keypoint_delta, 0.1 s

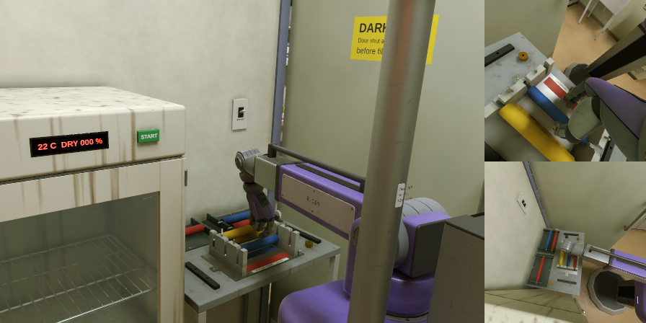R 76 555 1237, -23 91 36, 69 41 -60, 37, tips 15 22 122, 24 73 123, 6 74 123, -8 31 77, -18 32 69. Base. Camera 652, 1 26 96, 100 -5 0

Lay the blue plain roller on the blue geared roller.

R490481526499507484522496513t500500500i500500500m500501500r500501500l500501502 B500500500
